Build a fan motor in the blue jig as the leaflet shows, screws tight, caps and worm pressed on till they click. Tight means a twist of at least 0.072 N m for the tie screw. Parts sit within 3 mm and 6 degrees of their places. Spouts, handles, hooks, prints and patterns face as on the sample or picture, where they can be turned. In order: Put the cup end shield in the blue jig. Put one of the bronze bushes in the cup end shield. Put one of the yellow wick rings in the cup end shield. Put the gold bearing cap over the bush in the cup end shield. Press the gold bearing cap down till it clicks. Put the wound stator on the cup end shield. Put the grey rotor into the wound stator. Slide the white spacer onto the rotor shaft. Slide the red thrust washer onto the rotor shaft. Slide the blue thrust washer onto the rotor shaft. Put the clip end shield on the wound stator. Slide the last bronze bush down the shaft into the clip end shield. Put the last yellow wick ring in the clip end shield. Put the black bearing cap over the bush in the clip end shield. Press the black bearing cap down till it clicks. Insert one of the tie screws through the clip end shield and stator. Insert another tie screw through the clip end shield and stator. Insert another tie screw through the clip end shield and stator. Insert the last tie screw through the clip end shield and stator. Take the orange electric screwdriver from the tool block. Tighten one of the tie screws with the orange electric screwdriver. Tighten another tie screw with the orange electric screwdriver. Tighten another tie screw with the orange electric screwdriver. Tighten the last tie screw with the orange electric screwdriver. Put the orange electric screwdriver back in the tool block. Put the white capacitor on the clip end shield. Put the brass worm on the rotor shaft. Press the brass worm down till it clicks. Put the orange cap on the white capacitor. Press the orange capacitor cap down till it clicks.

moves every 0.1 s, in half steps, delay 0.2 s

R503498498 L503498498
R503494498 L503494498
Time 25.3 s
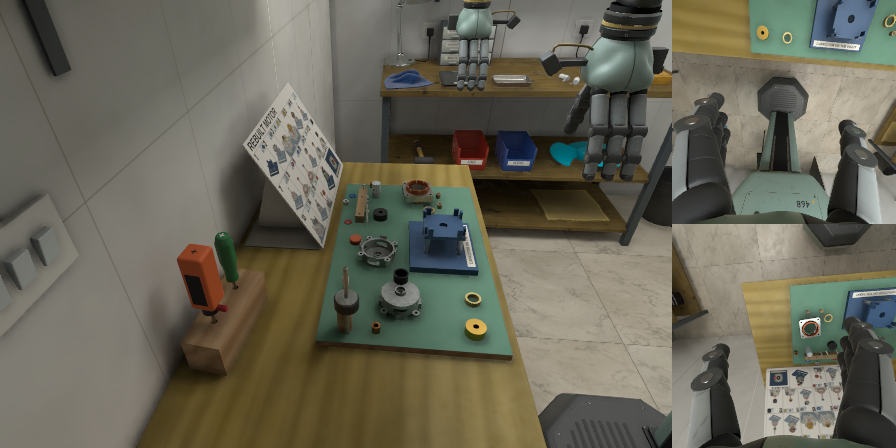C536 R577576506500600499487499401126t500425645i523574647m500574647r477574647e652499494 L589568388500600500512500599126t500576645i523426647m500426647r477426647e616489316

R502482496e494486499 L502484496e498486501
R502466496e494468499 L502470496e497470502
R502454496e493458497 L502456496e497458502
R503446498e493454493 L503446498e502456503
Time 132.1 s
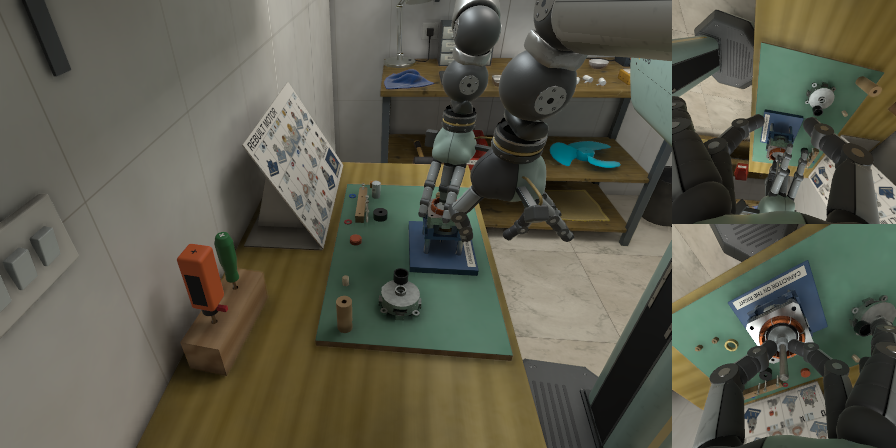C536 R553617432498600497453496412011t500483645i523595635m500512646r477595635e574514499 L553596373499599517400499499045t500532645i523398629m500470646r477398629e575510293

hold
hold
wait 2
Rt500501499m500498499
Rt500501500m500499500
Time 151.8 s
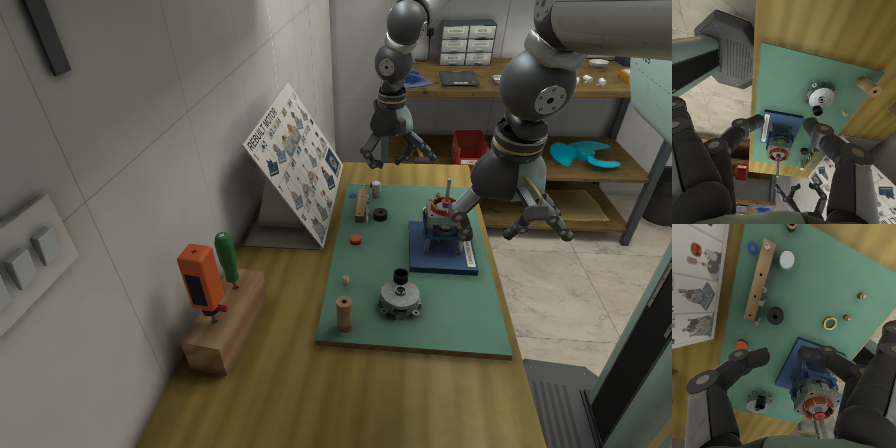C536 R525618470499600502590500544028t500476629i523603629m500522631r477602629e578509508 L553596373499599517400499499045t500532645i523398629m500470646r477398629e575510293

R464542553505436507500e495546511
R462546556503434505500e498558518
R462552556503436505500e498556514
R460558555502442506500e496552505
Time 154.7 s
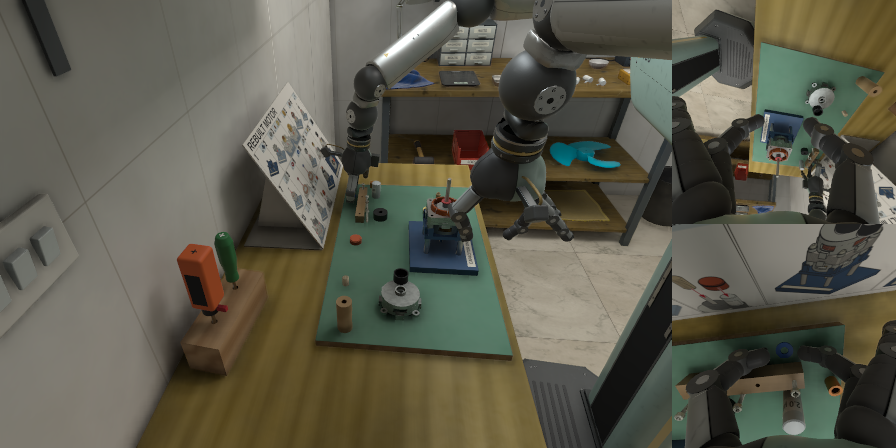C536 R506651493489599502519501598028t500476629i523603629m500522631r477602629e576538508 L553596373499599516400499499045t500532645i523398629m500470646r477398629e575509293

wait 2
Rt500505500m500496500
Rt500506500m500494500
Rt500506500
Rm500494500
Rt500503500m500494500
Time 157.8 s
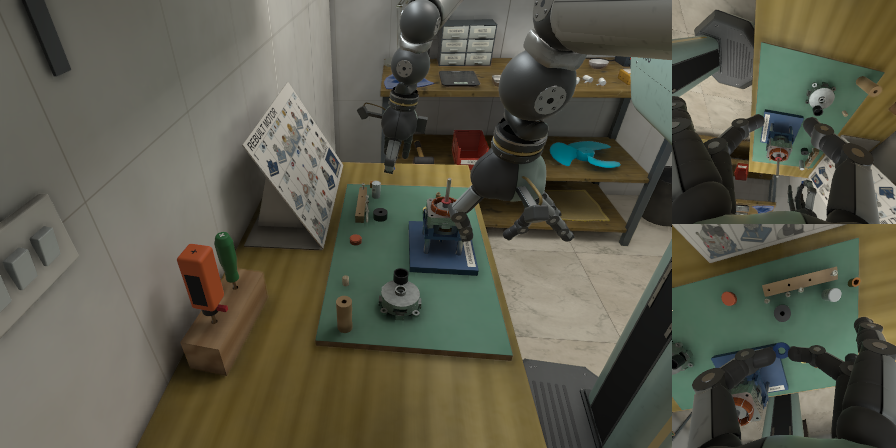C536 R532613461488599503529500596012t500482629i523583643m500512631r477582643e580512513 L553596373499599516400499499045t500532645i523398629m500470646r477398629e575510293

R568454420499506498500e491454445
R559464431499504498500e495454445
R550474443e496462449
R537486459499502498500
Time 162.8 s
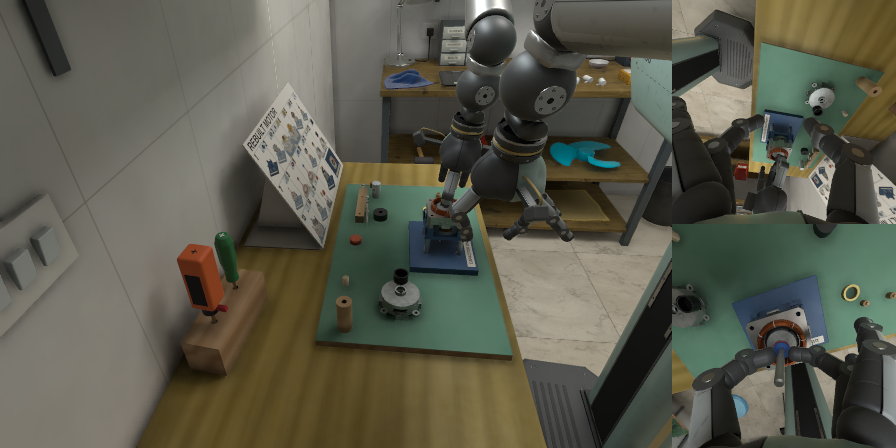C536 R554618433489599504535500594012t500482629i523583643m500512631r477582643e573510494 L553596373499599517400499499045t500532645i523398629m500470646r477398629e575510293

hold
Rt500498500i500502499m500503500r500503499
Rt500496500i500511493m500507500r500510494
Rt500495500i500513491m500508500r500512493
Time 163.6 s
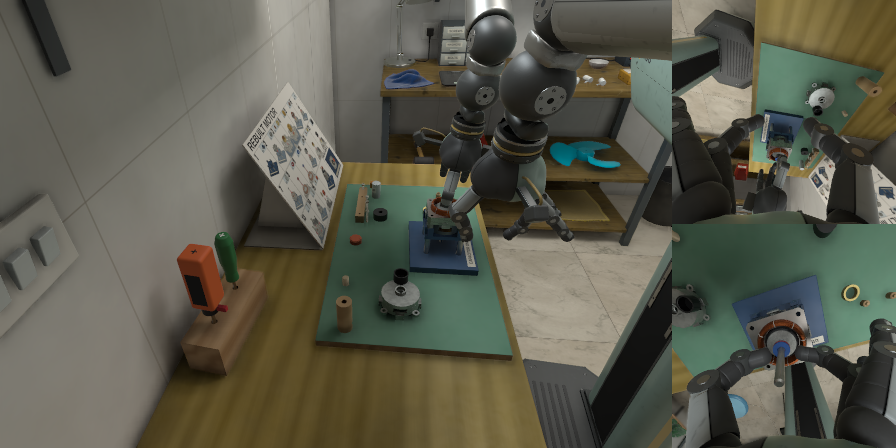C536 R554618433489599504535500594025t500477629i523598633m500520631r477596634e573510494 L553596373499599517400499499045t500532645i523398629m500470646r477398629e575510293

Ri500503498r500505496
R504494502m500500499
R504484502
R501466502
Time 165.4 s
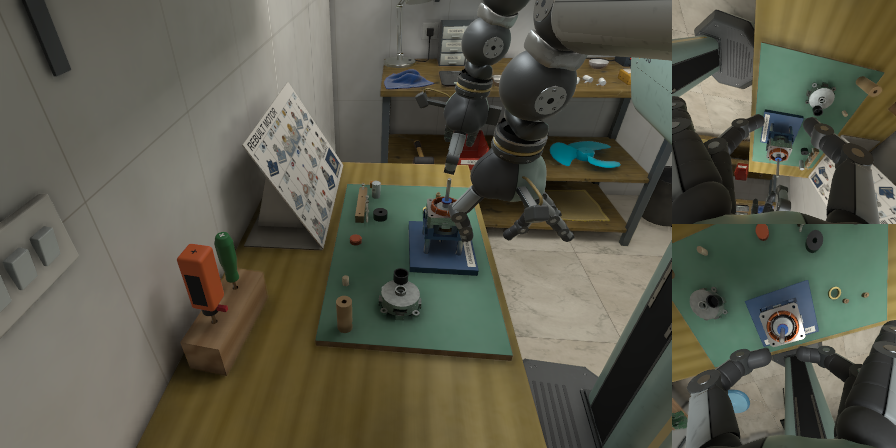C536 R554599434489599504536500593025t500477628i523603629m500521630r477603629e578497497 L553596373499599517400499499045t500532645i523398629m500469646r477398629e574509294

R519482572495542493500 L436558548490508500500t500512500m500488500
R520486581493554490500e538490568 L428576554488510501500t500513500m500488500e421510600
R522488580492560489500t500498501e546482565 L428586551485512503500t500512500m500489500e425518609
R524490572491560491500e546496568 L437588542485510503500e437530605
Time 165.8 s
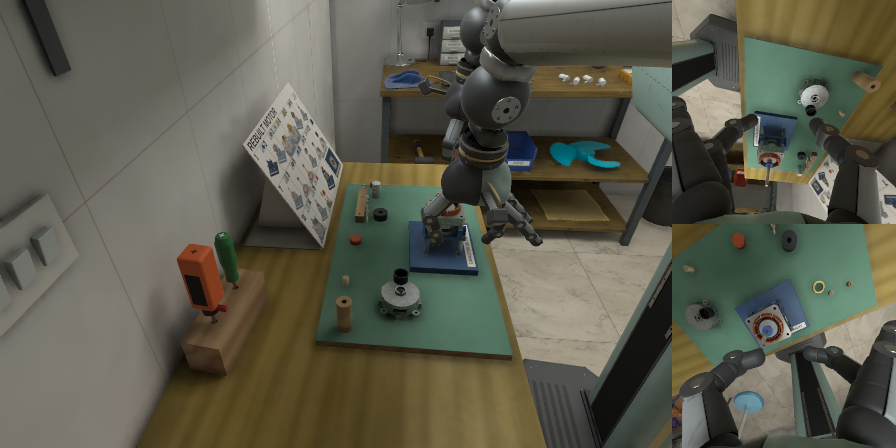C536 R557595446494600503557501582043t500469628i523603629m500530630r477603629e585496510 L541605381501599511400500503067t500543645i523398629m500458646r477398629e560510310

R523492567491560491500 L449584536490508502500e451540591
R521492564490560492500 L466570524492506503500e467540565
R522494565489562495500 L480558514495504503500e479532547
R521496568488562496500 L492538506
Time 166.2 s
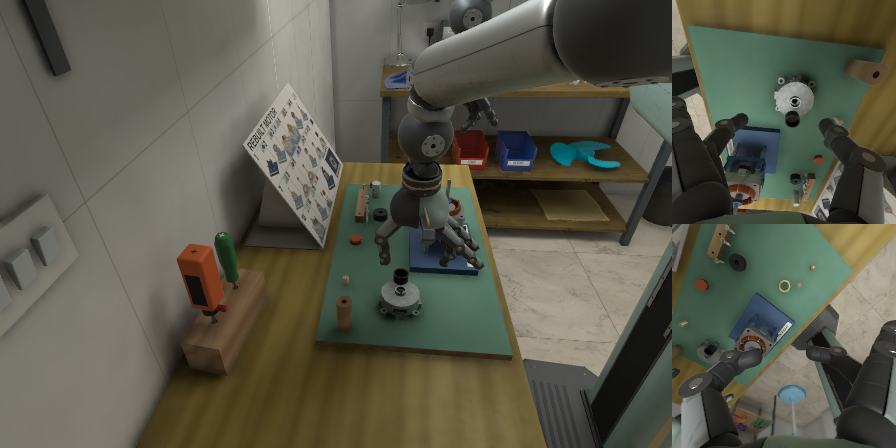C536 R561594462501600497588500547045t500468629i523603629m500531630r477603629e596497527 L528624390501600501401501511084t500552645i523398629m500450646r477398629e549517330

R521496571489560498500 L501520502
R524498572490556500500 L503508500
R524502572490550500500
R520504559493538500500
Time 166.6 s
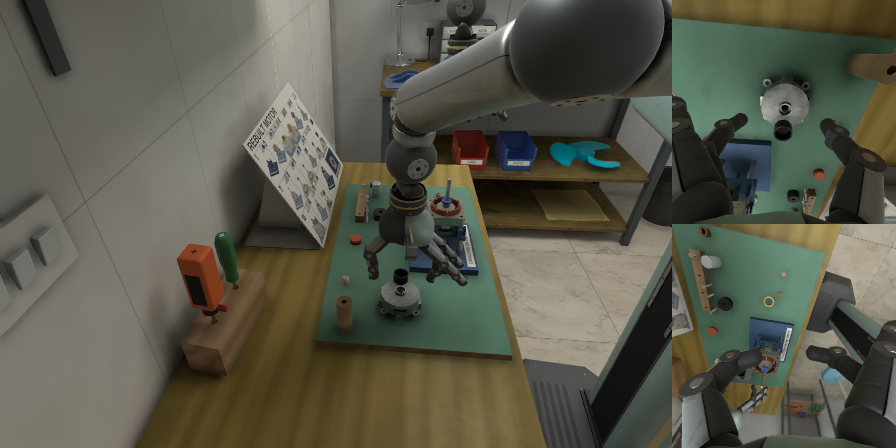C536 R565593477500599488600501502045t500468629i523603629m500531630r477603629e613504544 L526632391500600500401500512085t500552645i523398629m500450646r477398629e547520333

R514506544496524501500
R508508529497514500500
R505508514500508500500
R503504505
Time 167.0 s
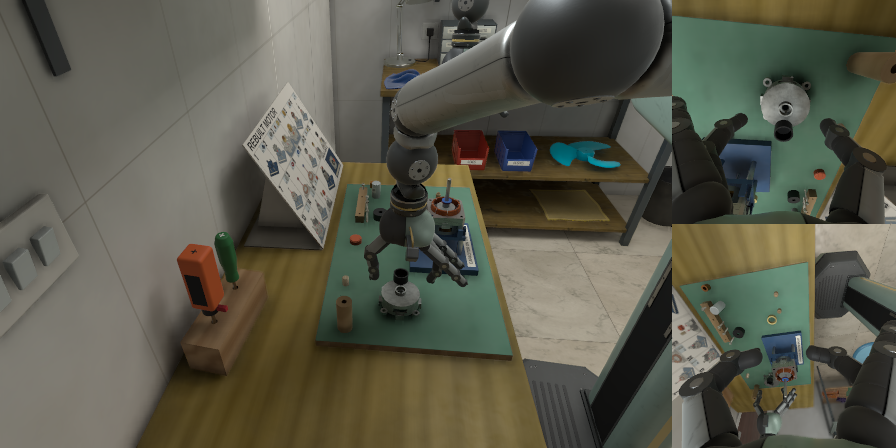C536 R568594490496598483597500476045t500468629i523603629m500531630r477603629e625510552 L526632391499600500401499512085t500552645i523398629m500449646r477398629e547520333

hold
hold
hold
hold
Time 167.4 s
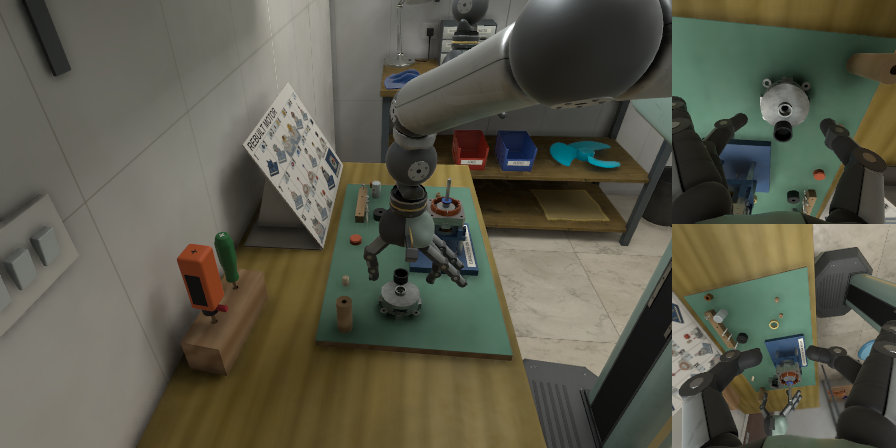C536 R569596491495598483597500474045t500468629i523603629m500531630r477603629e626510552 L526632391499600500401499512085t500552645i523398629m500449646r477398629e547520333

R500498497 L500500497
R501498494 L499500496
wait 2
L503498498
R502498499
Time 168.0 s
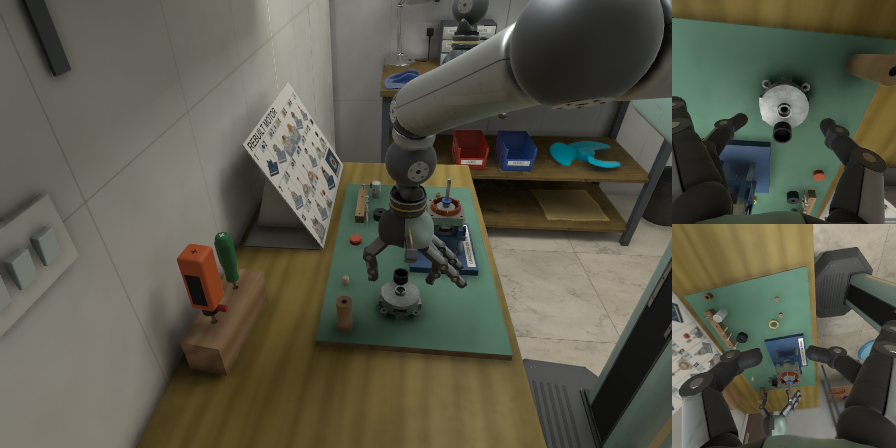C536 R568595491495598483597500474045t500468629i523603629m500531630r477603629e625510552 L525633391499600500401499512085t500552645i523398629m500449646r477398629e547521333

L502504499
L502512499500502500500
L502522499
L502530499
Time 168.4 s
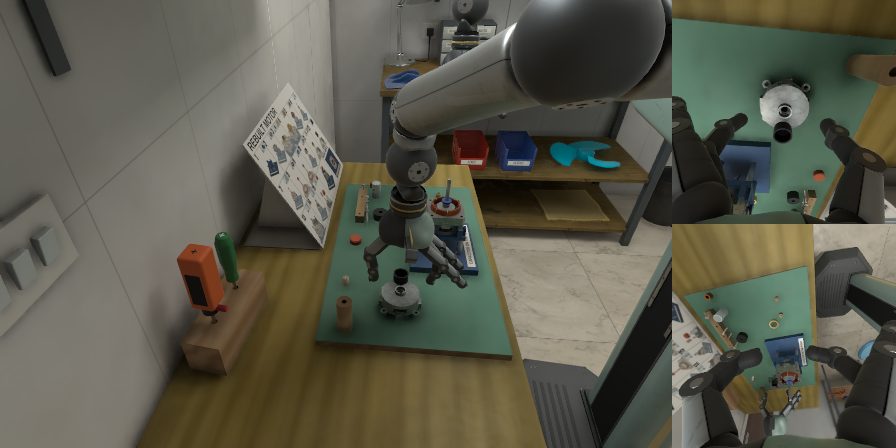C536 R568595491495598483597500474045t500468629i523603629m500531630r477603629e625510552 L525633390499600500401499512085t500552645i523398629m500449646r477398629e547521333

L502532499
L502530499
L502522499
L502516499
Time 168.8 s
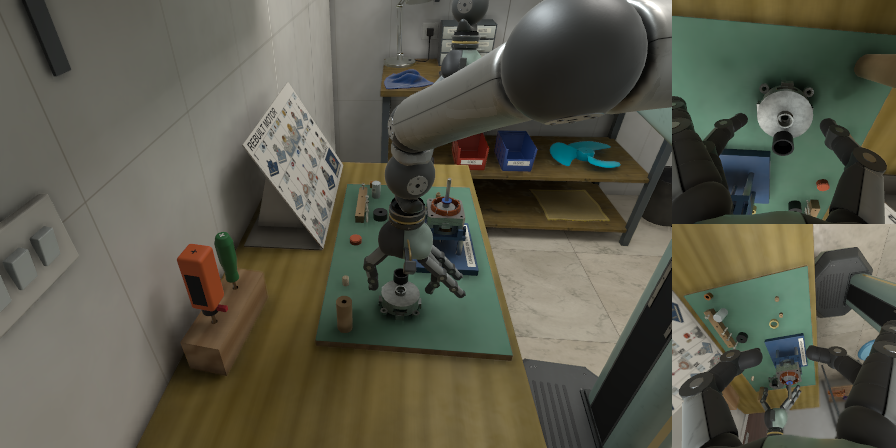C536 R568595491495598483597500474045t500468629i523603629m500531630r477603629e625510552 L525640391500600499401500513085t500552645i523398629m500449646r477398629e546526334

L502508499
hold
hold
hold
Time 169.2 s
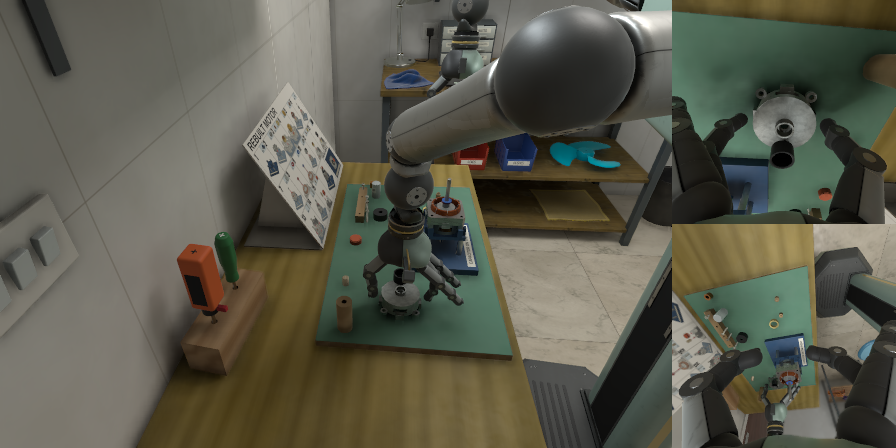C536 R568595491495598483597500474045t500468629i523603629m500531630r477603629e625510552 L525643390500600499401500513085t500552645i523398629m500449646r477398629e546527335

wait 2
Lt500494500m500504500
Lt500492500m500506500
Lt500493500
Lt500497500m500505500
Lm500505500
Lm500505500
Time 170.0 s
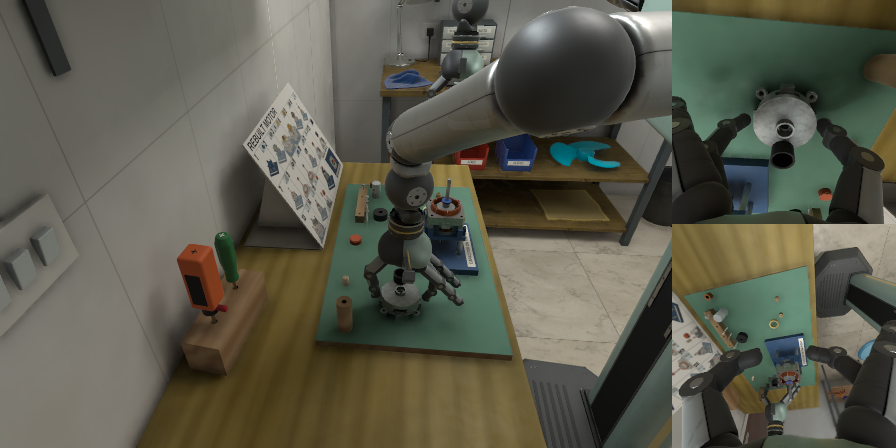C536 R568595491495598483597500474045t500468629i523603629m500531630r477603629e625510552 L525643390500600499401500513074t500546645i523398629m500455646r477398629e546527335

Lt500498500m500505500
Lt500497500m500505500
Lt500498500m500504500
Lt500491500i500504503m500513499r500504503
Lt500484499i500506505m500522496r500506505
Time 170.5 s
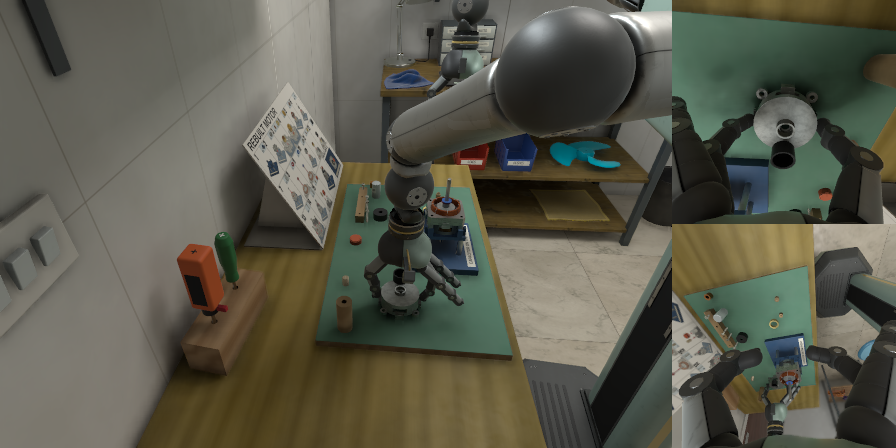C536 R568595491495598483597500474045t500468629i523603629m500531630r477603629e625510552 L525643390500600499401500513068t500546645i523398630m500460647r477398630e546527335

Lt500482498i500506505m500525495r500506505
Lt500481497i500506505m500526494r500506505
Li500506505m500527494r500506505
Li500507505r500507505
Lt500482498i500507504r500507504
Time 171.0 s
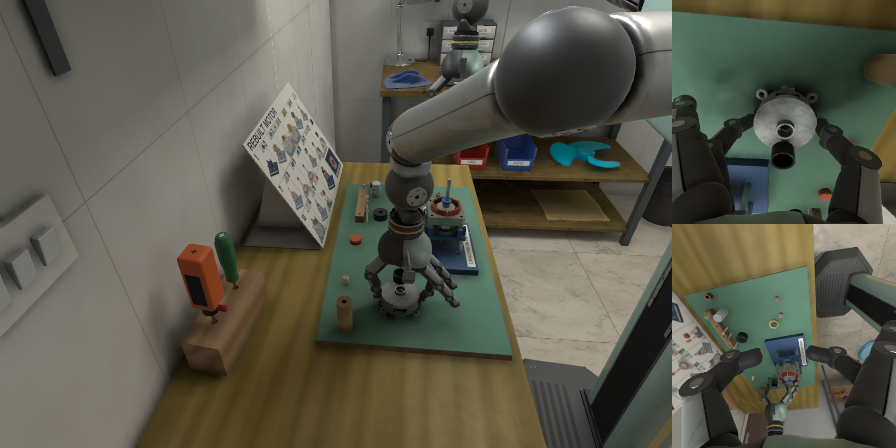C536 R568595491495598483597500474045t500468629i523603629m500531630r477603629e625510552 L525643390500600499401500513065t500544645i523405636m500461646r477405636e546527335

hold
L503494500i500506503r500506503
L503482500i500507504r500507504
L504462502
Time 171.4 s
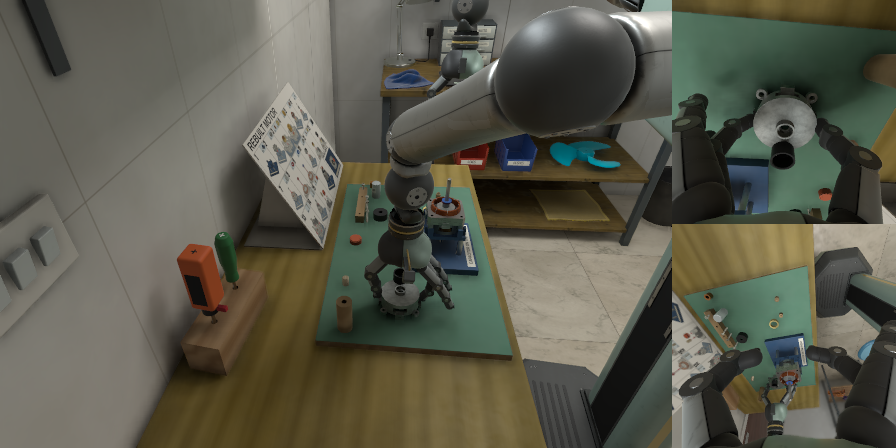C536 R568595491495598483597500474045t500468629i523603629m500531630r477603629e625510552 L525643391500600499401500513065t500544645i523413640m500461646r477413640e546527335

L509442509i500507503r500507503
L518424522
L528410536e503446518
L537406550e502444530
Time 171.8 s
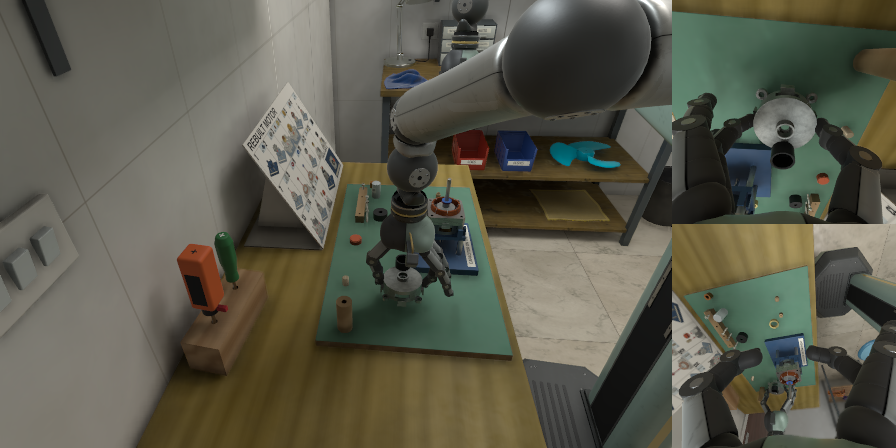C536 R568595491495598483597500474045t500468629i523603629m500531630r477603629e625510552 L527631393499600500401499513065t500544645i523421645m500461646r477421645e547521334

L543406560e502448538
Re497492495 L548412564e502454545
L548418569e502456552
L551422572e503458557
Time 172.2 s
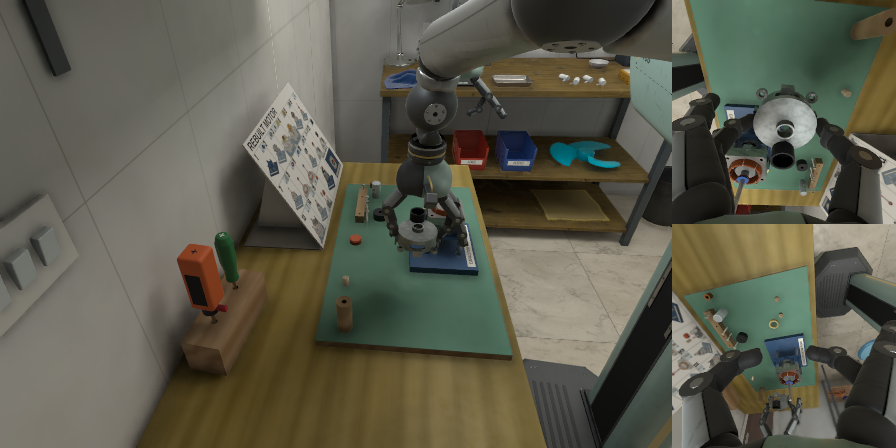C536 R568596491495598483597500474045t500468629i523603629m500531630r477603629e625510552 L536611406499600500401499513065t500544645i523422645m500461646r477422645e548509340

L554430572e507458566
L552442571e514448566
L549454566e517452566
L540476553e511476554
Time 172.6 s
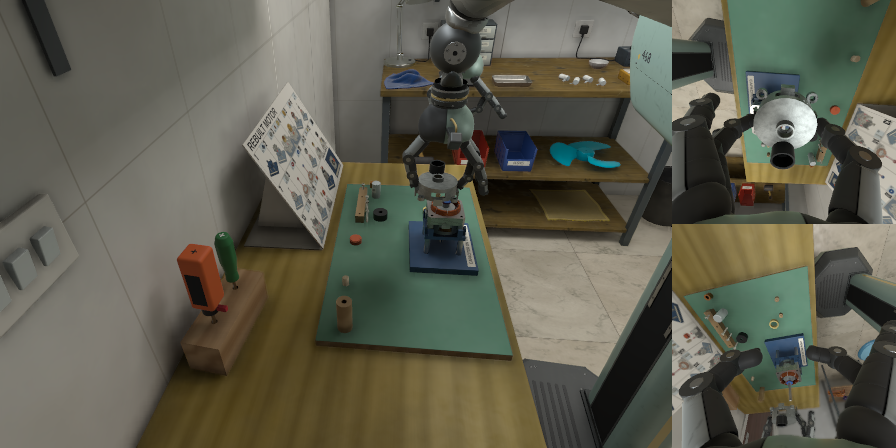C536 R568596491495598483597500474045t500468629i523603629m500531630r477603629e625509551 L547596423499600500401499513065t500544645i523422645m500461646r477422645e550498354

L529500538
L517512520
L506516505
L503512498
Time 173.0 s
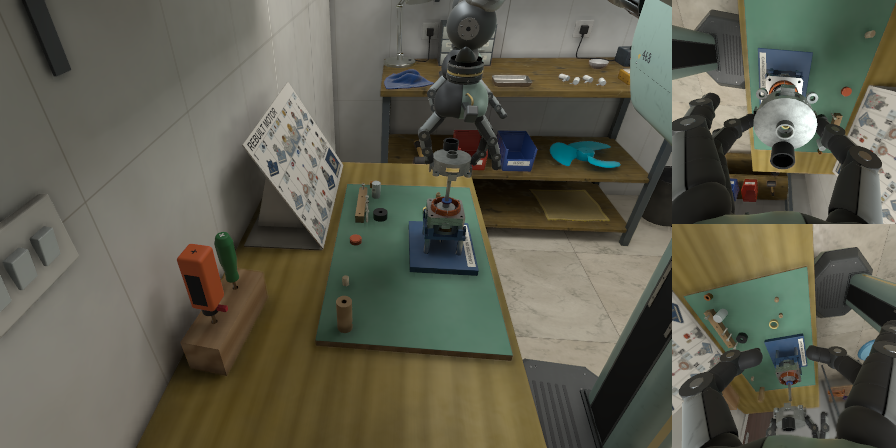C536 R568596491495598483597500474045t500468629i523603629m500531630r477603629e625509551 L553594433499600500401499513065t500544645i523422645m500461646r477422645e551495364

L503504498
hold
hold
hold
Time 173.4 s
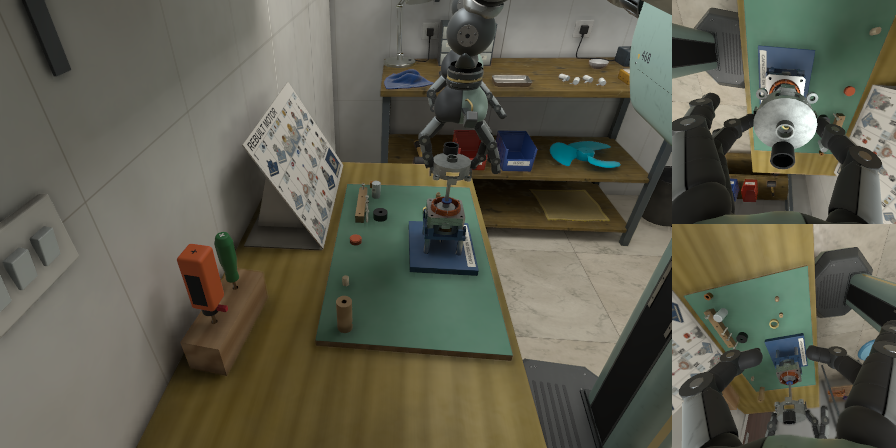C536 R568595491495598483597500474045t500468629i523603629m500531630r477603629e625509551 L553596433499600500401499513065t500544645i523422645m500461646r477422645e551497364

hold
hold
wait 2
L502508496502500499500
L502518496
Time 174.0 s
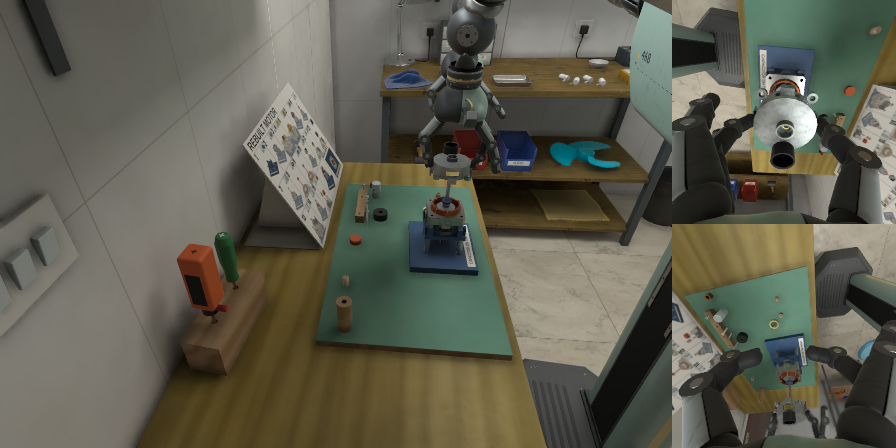C536 R568595491495598483597500474045t500468629i523603629m500531630r477603629e625509551 L553596433499600500401499513065t500544645i523422645m500461646r477422645e551497364

L501524494503500498500
L499526496
L502526496
L503522498
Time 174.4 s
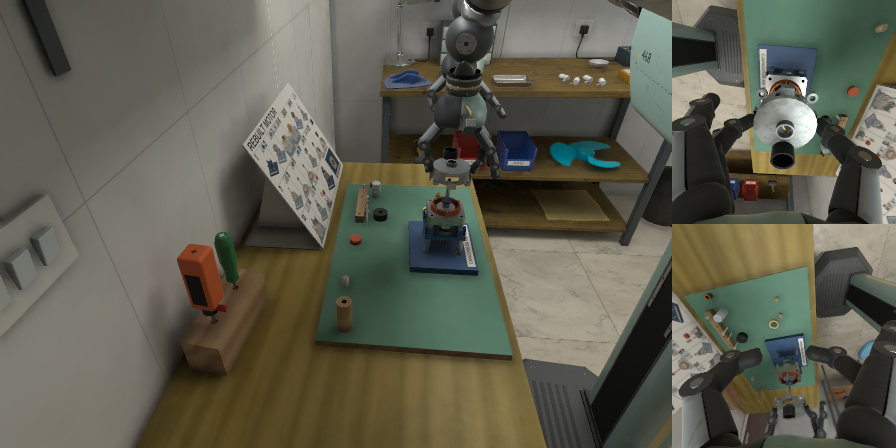C536 R568595491495598483597500474045t500468629i523603629m500531630r477603629e625509551 L553600432501600502401500513065t500544645i523422645m500461646r477422645e549500363

L503516498
L500512497
L500510497
L502510496
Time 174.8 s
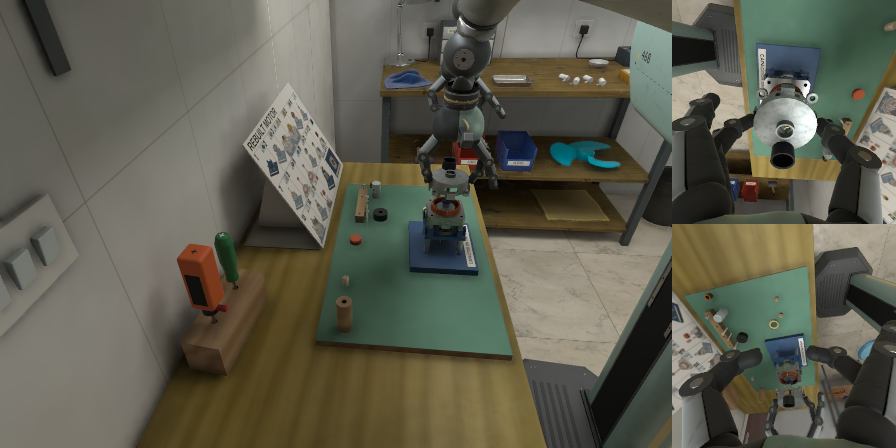C536 R568595491495598483597500474045t500468629i523603629m500531630r477603629e625509551 L553605432501600502401501513065t500544645i523422645m500461646r477422645e548503364

L502516496
L503524498
L502528499
L502526499503500500500
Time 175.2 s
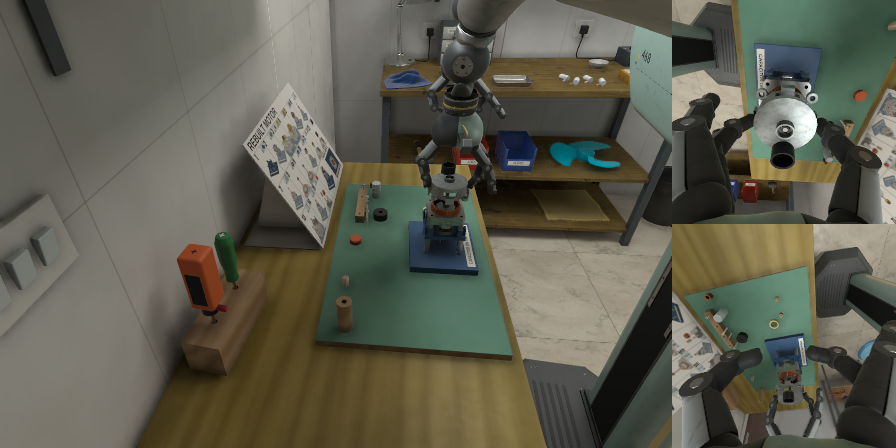C536 R568595491495598483597500474045t500468629i523603629m500531630r477603629e625509551 L553608432501600502401501513065t500544645i523422645m500461646r477422645e547506365

L503522498
L502514496
hold
hold
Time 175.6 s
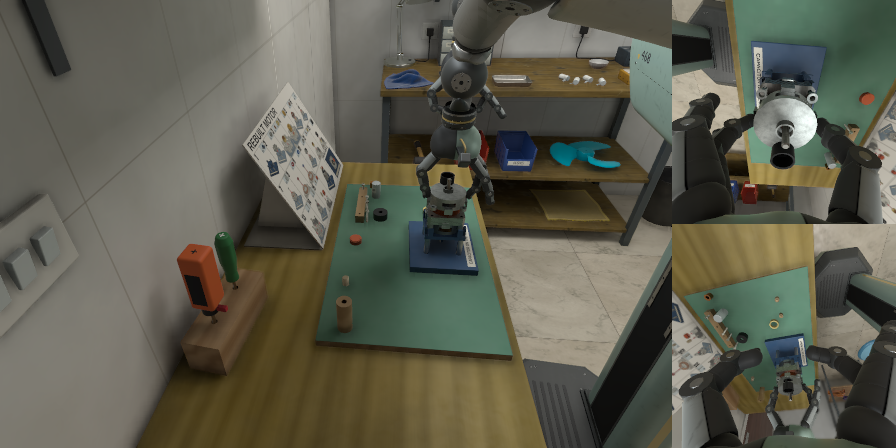C536 R568595491495598483597500474045t500468629i523603629m500531630r477603629e625509551 L553614432501600503401500513065t500544645i523422645m500461646r477422645e546509365

hold
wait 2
L500502497
L502506499
L502508499
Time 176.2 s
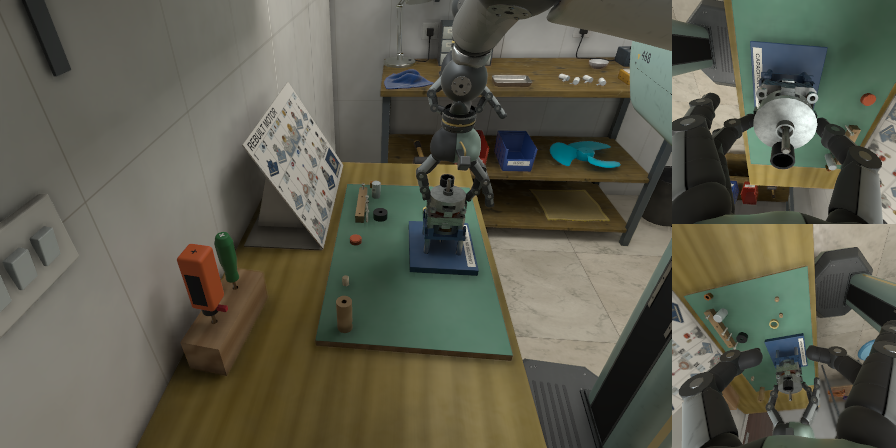C536 R568595491495598483597500474045t500468629i523603629m500531630r477603629e625509551 L553615432501600503401500513065t500544645i523422645m500461646r477422645e546510365

L503508498
L503506498
L503504498
hold
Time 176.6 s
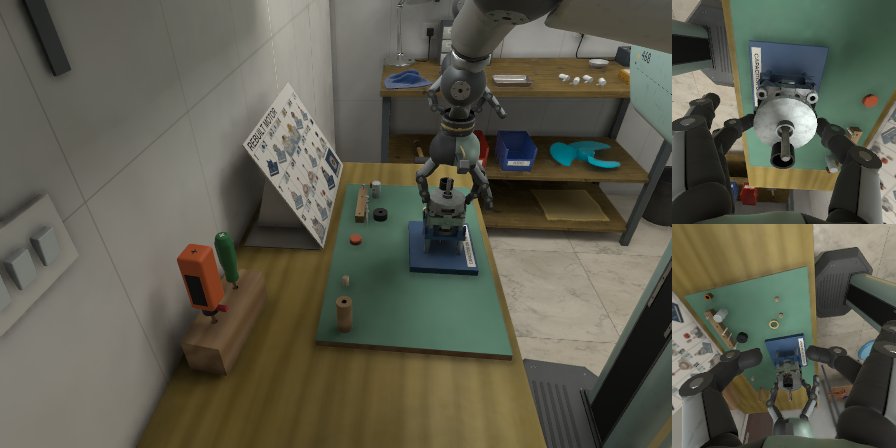C536 R568595491495598483597500474045t500468629i523603629m500531630r477603629e625509551 L553617432501600503401500513065t500544645i523422645m500461646r477422645e546511366

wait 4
Lt500491499m500514498
Lt500499500m500500501
Lt500501500m500499500
hold
Lt500501500m500499499
Li500498499m500499500r500498499
L500494497t500502501m500498500
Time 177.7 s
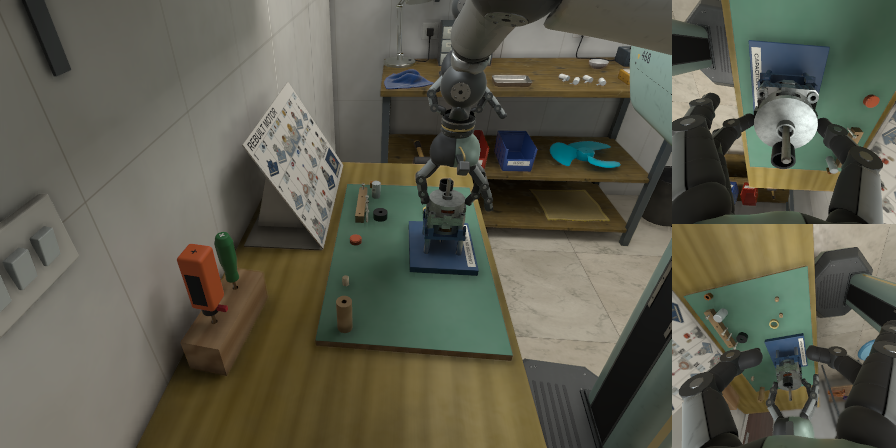C536 R568595491495598483597500474045t500468629i523603629m500531630r477603629e625509551 L553617433501600503401500513070t500547645i523422645m500459646r477422645e546511366

L500484497t500502501e504486502
L500468497
L502450499t500504500i500490495m500496500r500490495
L502440496t500505499i500487493m500493500r500487493
L502440496t500505499i500483490m500493500r500483490
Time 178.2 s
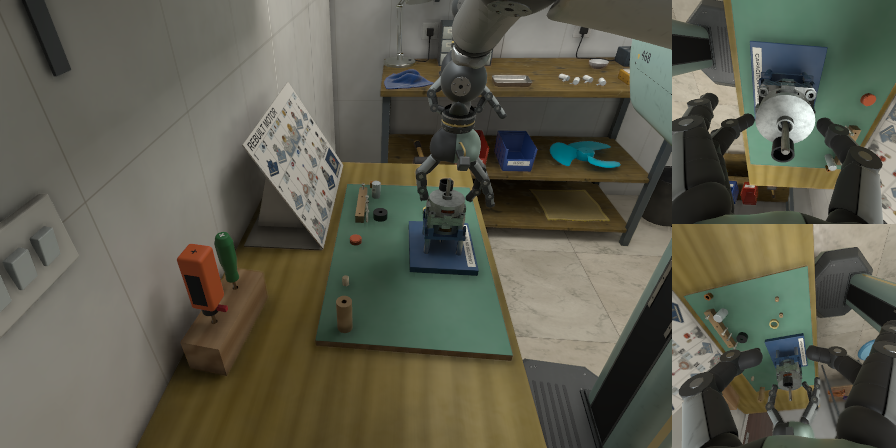C536 R568595491495598483597500474045t500468629i523603629m500531630r477603629e625509551 L553612433501600503401500513074t500549646i523420644m500457646r477420644e547506365

L500450497i500486490r500486490
L500468497i500490492r500490492
L502482499t500500499i500494495r500494495
Lt500498500
